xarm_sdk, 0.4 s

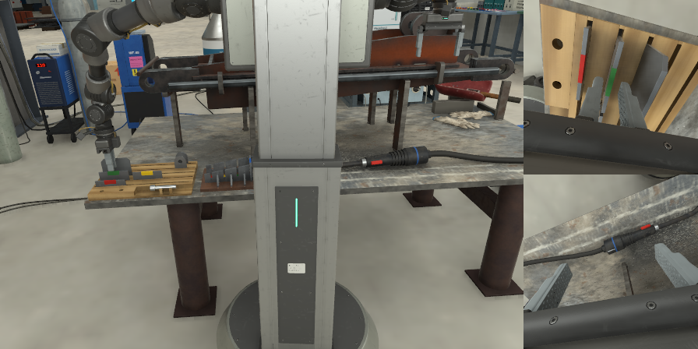R 356 -461 463, 0 0 -100, 0 100 0, 110. L 294 691 87, 0 0 -100, 99 13 0, 22. Base. Camera -1046 3 678, 90 8 -42, 7 -100 -4
right.set_servo_cartesian([355.9, -461.2, 463.3, 180.0, 0.0, 180.0])
right.set_gripper_position(850)
left.set_servo_cartesian([293.7, 691.5, 86.6, -179.9, 0.1, 97.6])
left.set_gripper_position(169)
base.move(0.0, 0.0, 0.0)

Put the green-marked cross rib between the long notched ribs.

right.set_servo_cartesian([355.6, -461.5, 463.3, 180.0, 0.0, 180.0])
left.set_servo_cartesian([293.7, 691.3, 81.1, -180.2, -0.1, 97.4])
base.move(0.0, 0.1, 0.0)
